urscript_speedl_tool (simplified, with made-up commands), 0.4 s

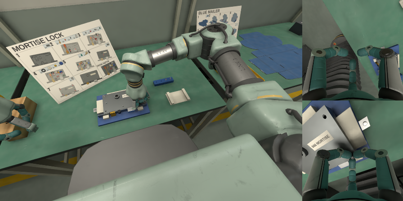R -64 501 330, -1 100 0, 73 1 -68, 8, tips 0 -12 132, 11 5 132, -11 5 132. L -406 367 141, 0 100 0, -33 0 94, 25, tips 0 21 132, 18 -10 133, -18 -10 133. Base. Camera 537, 0 82 57, 100 0 0

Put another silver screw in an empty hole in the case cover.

right: speedl(in_tool([-0.002, 0.001, -0.036, 0.00, 0.00, 0.00]), a=5)
right: rq_move(241)
right: set_thumb([0.000, 0.000, 0.000])
right: set_index([0.000, 0.000, 0.000])
right: set_middle([0.000, 0.000, 0.000])
left: speedl(in_tool([0.000, 0.000, 0.000, 0.00, 0.00, 0.00]), a=5)
left: rq_move(210)
left: set_thumb([0.000, 0.000, 0.000])
left: set_index([0.000, 0.000, 0.000])
left: set_middle([0.000, 0.000, 0.000])
set_base([0.000, 0.000, 0.000])
